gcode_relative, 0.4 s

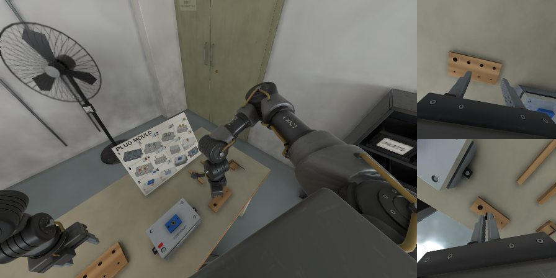R 376 -196 107, 0 0 -100, 94 -33 0, 7. L 380 300 147, 0 0 -100, 34 -94 0, 65. Base. Camera 124 -36 733, 64 -33 -69, -45 -89 0

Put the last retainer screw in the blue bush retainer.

T1 G91 G1 X-8.4 Y66.6 Z19.2 A0.0 B-0.2 C40.5 S0.0
